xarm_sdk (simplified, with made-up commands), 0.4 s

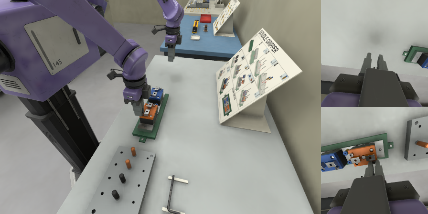R 396 -49 85, -1 2 -100, 4 -100 -2, 8. L 428 341 123, 0 0 -100, 0 -100 0, 21. Base. Camera 580 -407 471, -20 71 -68, 96 27 0
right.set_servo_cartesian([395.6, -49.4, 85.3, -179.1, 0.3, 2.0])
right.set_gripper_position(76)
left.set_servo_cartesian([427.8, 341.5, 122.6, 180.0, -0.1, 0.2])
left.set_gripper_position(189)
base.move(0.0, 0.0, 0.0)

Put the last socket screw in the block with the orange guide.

right.set_servo_cartesian([395.8, -49.3, 84.2, -179.0, 0.3, 2.1])
right.set_gripper_position(184)
left.set_servo_cartesian([428.4, 341.9, 122.1, 180.0, 0.0, 0.2])
